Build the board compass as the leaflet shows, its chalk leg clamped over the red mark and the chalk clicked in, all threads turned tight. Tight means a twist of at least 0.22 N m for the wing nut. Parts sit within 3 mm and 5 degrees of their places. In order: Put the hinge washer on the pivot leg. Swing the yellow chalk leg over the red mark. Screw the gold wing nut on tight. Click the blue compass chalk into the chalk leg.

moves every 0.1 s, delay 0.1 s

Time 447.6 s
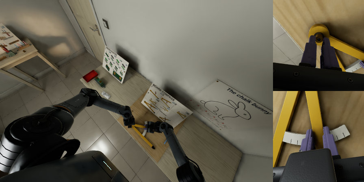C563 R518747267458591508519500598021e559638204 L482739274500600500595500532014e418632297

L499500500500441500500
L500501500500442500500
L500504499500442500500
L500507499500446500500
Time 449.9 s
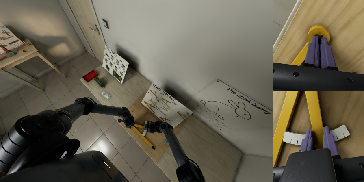C563 R518747267458591508519500598021e559638204 L482742274500600500541500591004e414637290

L500500500500558500500
L500500500500558500500
L500500500500558500500
L500500500500558500500
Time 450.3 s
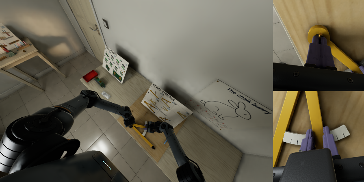C563 R518747267458591508519500598021e559638204 L482742274500600500597500525003e421631299

L500500500500558500500
L500500499500558500500e523485515
L500500499500558500500
L500500499500558500500
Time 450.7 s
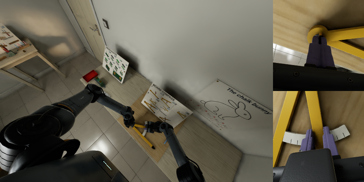C563 R518747268458591508519500598021e559638204 L482742274500600500574500433003e433624308

L501500499500558500500
L501500499500555500500
L501500499500549500500
L501500499500536500500e508496502
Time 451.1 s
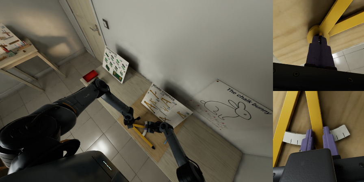C563 R518747267458591508519500598021e559638204 L482742274500600500508500400003e440619311

L501500499500518500500
hold
hold
hold
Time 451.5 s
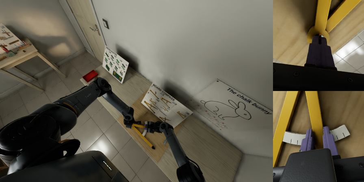C563 R518747267458591509520500598021e559638204 L482742275500600500477500403003e442618311

hold
R500503498500500500510 L500500498500500500539
R500501498
hold
R500500498
R501496498 L500500500500500500500
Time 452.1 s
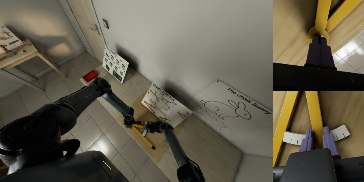C563 R518747267458591508520500598030e560638203 L482742274500600500477500403016e442618311

R504490497499503499500 L501499501
R509483492497509498500e519498480 L503495500
R514478487496516496500e524499469 L506491499500500499500
R521477481494526494500e524501458 L514486497499500497500
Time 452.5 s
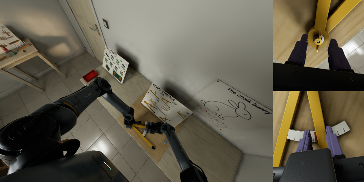C563 R521741264462592510529502596031e567638194 L483740274500600500477500403042e442617312

R526479475493535493500 L521483496499499496500
R531482470493540493500 L529482494498499493500
R534486467495542493500 L536484492498500491500
R535490466497543493500 L539488493498499491500
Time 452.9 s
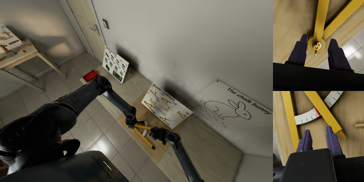C563 R531733255476596516568505573031e573638178 L491734272507600498478500402042e443615313

R535493464499544494500 L540492491498499491500
R535496466502544495500 L540496491498499491500
R533499468504544495500 L541498491498500490500
R530503473507543496500e499490462 L541501492498500490500
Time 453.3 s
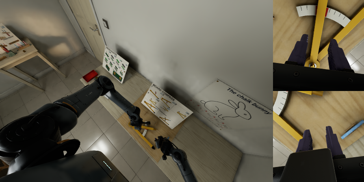C563 R547729240498597523599498514031e575636154 L509730269521598496479500402042e448616312

R526505478509542497500e497492470 L540503493498499489500
R521506484510538497500e492497480 L536505493497499489500
R514507489510533497500e489502489 L528506495498499490500
R508506494508524498500e491504495 L518506498498499492500
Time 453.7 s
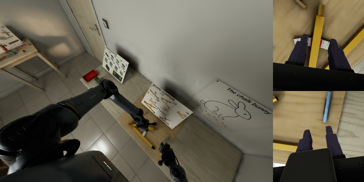C563 R558730230519594528588496453031e573633140 L526731265536593492480500402042e453619307

R504504498506515499500 L510504499499500494500
R502502501503507499500 L504502500
R500501501 L501501499500500499500
hold
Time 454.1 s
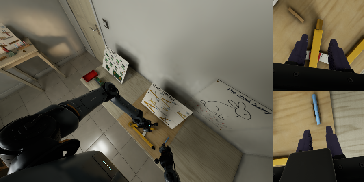C563 R561732228529591530573500431031e570635139 L532733264544589491480500402042e453621305

L500500500
R500501500
R502505502 L502503500
R504509505 L505507499
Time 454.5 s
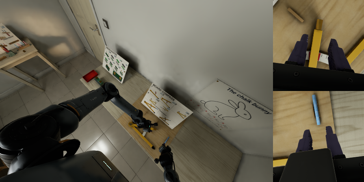C563 R561733228529591530573499432031e570635139 L532734264544589491480500402042e454622305

R507514508 L508512498
R508519510 L510517498
R509522510 L510519498
R509522509501500501500 L509518498
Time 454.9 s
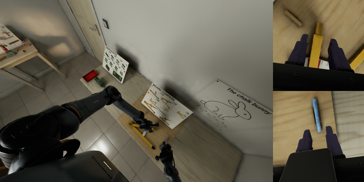C563 R564740232529591530573499432031e568638143 L536739263544589491480500402042e457625301

R507520507 L506515499
R504517504 L504512499
R501511503 L502508499
R501506501 L500505500
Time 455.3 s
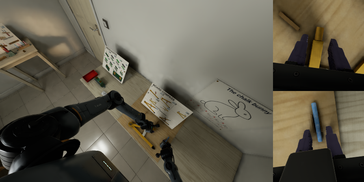C563 R567748234528591531573501432031e565641148 L538746263544589491480500402042e461628295

hold
R500501500 L500501500
hold
L500500500
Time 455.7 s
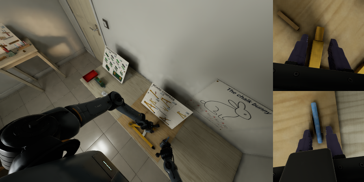C563 R567749235528591531573501432031e564642149 L539746263544589491480500402042e461629294

R500500500500500500476 L500500500500500500460
L500500501500500500460
L500500500500500500460
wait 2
L500500500500500500465
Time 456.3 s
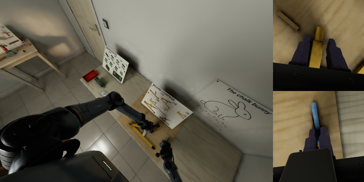C563 R567749235528591531573501432008e564642149 L539746263544589491480500402021e461629294

hold
R501500500500500500497
hold
R500496501499497500500
R500491503498493500500
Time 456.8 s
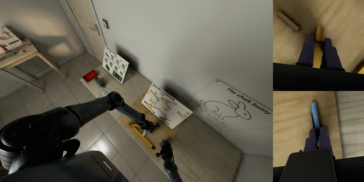C563 R567749235528591531573500432008e564642149 L539746263544589491480500402021e461629294

R501488506496486500500e516492501
R501488508494478500500e520489505
R502490509494472500500e520489508
R501493510494468501500e519490512
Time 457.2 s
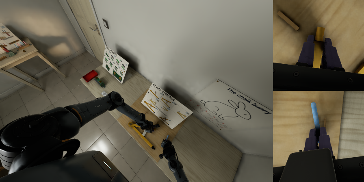C563 R567744237520593531589496454008e570639150 L538746263544589491480500402021e461629294

R501496512494467501500e518492516
R501497513495467500500e516493520
R501499514497467500500e515493521
R501500514499467501500e513493523
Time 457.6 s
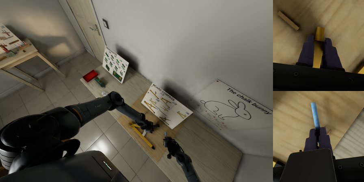C563 R567742243505595530600494503008e578635156 L539746263544589491480500402021e461629294

R501501514500467501500
R500502514501467500500
R499503515502468500500
R499503514504468501500
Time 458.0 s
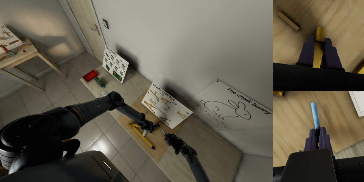C563 R568743250487595529582494556008e583632170 L539746263544589491480500402021e461629294

R499504513505468501500
R498504511506468501500
R496504511508468501500
R496505509508470501500
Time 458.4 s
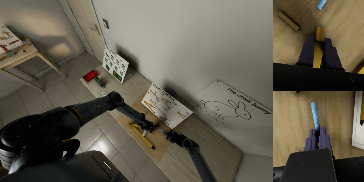C563 R567745255473592528551489585008e584630179 L539746263544589491480500402021e461629294

R494505507507476501500
R492503506506483501500
R492502503503491500500
R494501501501497500500
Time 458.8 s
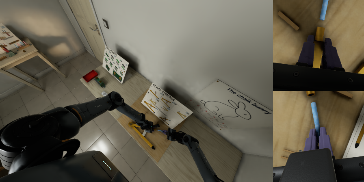C563 R564747258463589526522481596008e582629188 L539746263544589491480500402021e461629294

hold
hold
R500500500
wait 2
R499501501
R497501501
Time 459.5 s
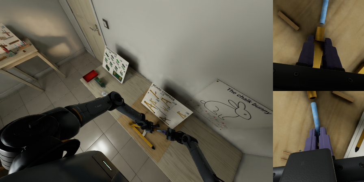C563 R563747258463589526521480596008e582630189 L539746263545589491480500402021e461629294

R496500501
R496500501
R495500501
R493500501
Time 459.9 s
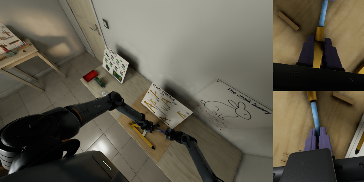C563 R561747258463589526521480596008e581630189 L539746263545589491480500402021e461629294

R495500501
hold
hold
R497500501500498500500
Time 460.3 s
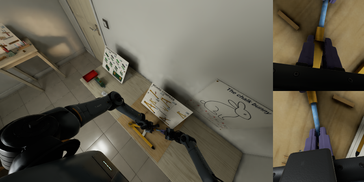C563 R560747259463589526521480596008e581630189 L538747263544589491481500402021e461629294

R497499502
R499499502500499500500
R500500500
hold
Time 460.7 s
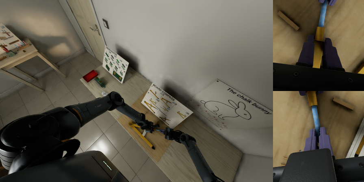C563 R559747259463589526519480596008e581630190 L539746263545589491480500402021e461629294

hold
R494500501
R489500502
R486500503
R486500503
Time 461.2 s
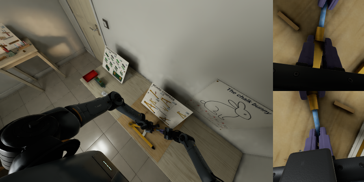C563 R557747259462589526519480596008e580631190 L539746263545589491480500402021e461629294

R487500503
R486499503
R484499504
R483500504
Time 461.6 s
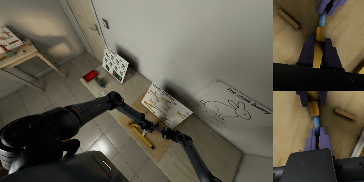C563 R553747260464590525519480596008e579631189 L537747263543590491481500402021e460629294

R485500503
hold
R491499502
R497499500
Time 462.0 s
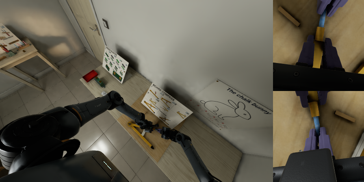C563 R552747260465590525519480596008e579632189 L537747264543590491481500402021e460629295

R503499499
R507499499
R506499499
R505499499
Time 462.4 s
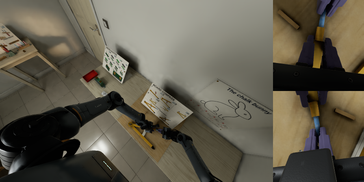C563 R554747260463589526519480596008e580631189 L538746263544589492481500402021e461629294

hold
hold
R503500500
hold
R503500500500500500516 L498500500500500500515
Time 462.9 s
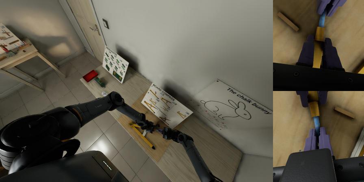C563 R555747260462589526519480596008e580631190 L539746263544589491481500402021e461629293

hold
hold
hold
hold
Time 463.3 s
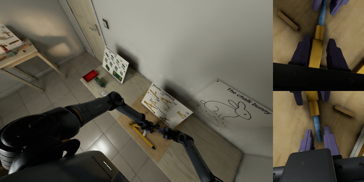C563 R555747260462589526519480596024e580631190 L538746263544589491481500402036e461629294

hold
R500499500
R500495499 L500495501
R501489499e510493495 L498488501
R503479498 L496479501
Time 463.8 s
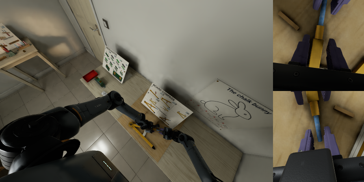C563 R555745259462589526519480596024e581630189 L538745263544589492481500402036e461629294

R506471496 L493471501
R508467493 L491466501
R509465493 L489465502
R510466493 L489466503
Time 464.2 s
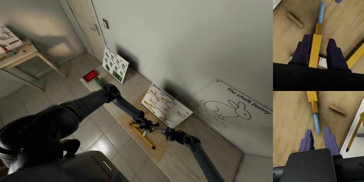C563 R558732257463589526519480596024e589625182 L535732264545589492481500402036e456622303

R510469494 L489469502
R507477495 L491477501
R504486496 L495486501
R502493498 L497494500
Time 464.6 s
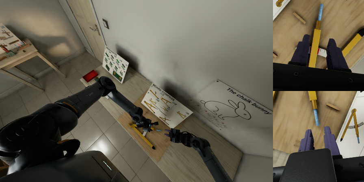C563 R562720255463589526519480596024e595618175 L530720264545589492481500402036e450616311

L499498500
hold
hold
hold
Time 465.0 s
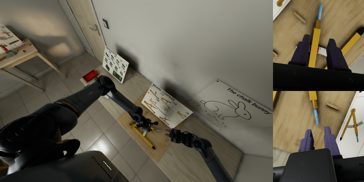C563 R562719255462589526519480596024e596617174 L530719265544589491481500402036e449615312

hold
hold
hold
hold
